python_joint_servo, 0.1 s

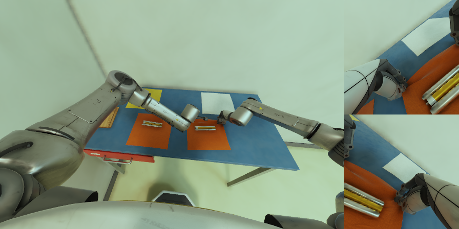R joints 44 60 -60 97 -142 54 -121, 622 -276 148, -1 0 -100, 100 -1 -1, 0, tips 20 55 129, 30 55 134, 5 61 135, -11 54 131. L joints 79 20 -110 94 33 -65 118, 626 -62 149, 0 0 -100, -100 0 0, 0, tips 19 -53 130, 26 -59 136, 6 -49 131, -11 -52 132. Torso joints 849. Base. Head 6 50. Camera 132 7 795, 64 7 -77, 11 -99 0
right.servo_j([0.774, 1.045, -1.051, 1.696, -2.472, 0.946, -2.116])
right.gripper.move(0.000)
right.move_thumb(0.020, 0.055, 0.129)
right.move_index(0.030, 0.055, 0.134)
right.move_middle(0.005, 0.061, 0.135)
right.move_ring(-0.011, 0.054, 0.131)
left.servo_j([1.373, 0.351, -1.916, 1.640, 0.575, -1.138, 2.064])
left.gripper.move(0.000)
left.move_thumb(0.019, -0.053, 0.130)
left.move_index(0.026, -0.059, 0.136)
left.move_middle(0.006, -0.049, 0.131)
left.move_ring(-0.011, -0.052, 0.132)
torso.move(0.849)
base.move(0.000, 0.000, 0.000)
head.move(0.106, 0.874)

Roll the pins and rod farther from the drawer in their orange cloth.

right.servo_j([0.779, 1.055, -1.048, 1.714, -2.466, 0.959, -2.112])
right.move_thumb(0.023, 0.080, 0.114)
right.move_index(0.021, 0.040, 0.126)
right.move_middle(0.005, 0.048, 0.129)
left.servo_j([1.381, 0.358, -1.910, 1.661, 0.581, -1.151, 2.064])
left.move_thumb(0.022, -0.080, 0.114)
left.move_index(0.020, -0.035, 0.124)
left.move_middle(0.006, -0.046, 0.129)
left.move_ring(-0.011, -0.051, 0.132)
head.move(0.107, 0.874)
